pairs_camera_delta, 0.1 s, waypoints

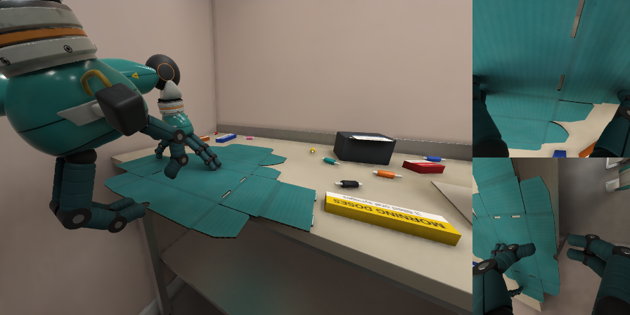R -104 46 206, 20 77 61, -49 61 -62, 44, tips 0 -31 130, 12 30 131, -12 30 131. L -146 20 458, 8 89 45, -91 -12 39, 126, tips 0 102 125, 12 -102 129, -12 -102 129. Base. Head 22 19. Camera 163, 0 -95 -32

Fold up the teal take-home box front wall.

R: position x=+1 y=+0 z=+1 rotation rx=-0.6 ry=-0.2 rz=+0.4 grip=+1 thumb thumb_x=+0 thumb_y=+0 thumb_z=+0 index index_x=+0 index_y=+0 index_z=+0 middle middle_x=+0 middle_y=+0 middle_z=+0 | L: position x=-7 y=+13 z=-8 rotation rx=-0.1 ry=+5.8 rz=+3.5 thumb thumb_x=+0 thumb_y=+0 thumb_z=+0 index index_x=+0 index_y=+0 index_z=+1 middle middle_x=+0 middle_y=+0 middle_z=+0 | base forward=+0 left=+0 turn_left=+0.0 | head pan=-0.2 tilt=+0.0
